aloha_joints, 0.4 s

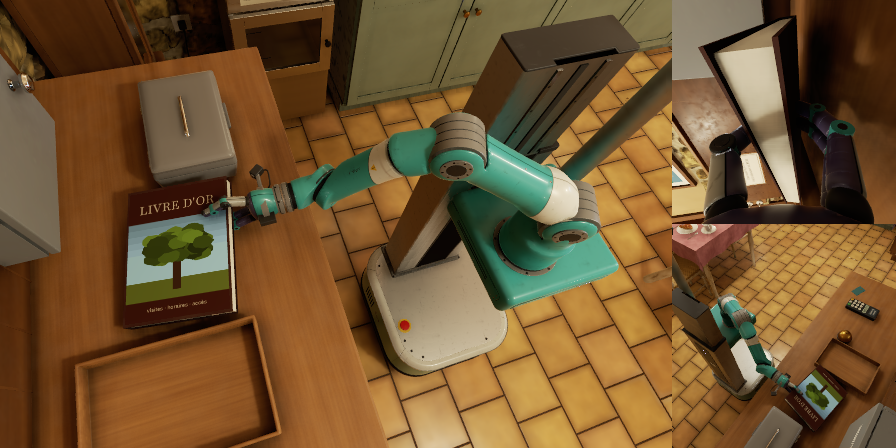R joints 115 55 84 133 55 6, -139 -643 66, -3 -99 -11, 0 11 -99, 22, tips 0 -20 122, 10 16 123, -10 17 123. Torso joints 472. Camera 255 -581 783, -39 20 -90, 30 95 8
[2.001, 0.960, 1.466, 2.330, 0.957, 0.103, 0.21, 0.000, -0.020, 0.122, 0.010, 0.016, 0.123, -0.010, 0.017, 0.123, 0.472]

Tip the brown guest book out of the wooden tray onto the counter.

[2.039, 0.913, 1.443, 2.170, 0.707, 0.370, 0.06, 0.000, 0.005, 0.109, 0.010, -0.009, 0.111, -0.010, -0.007, 0.112, 0.472]
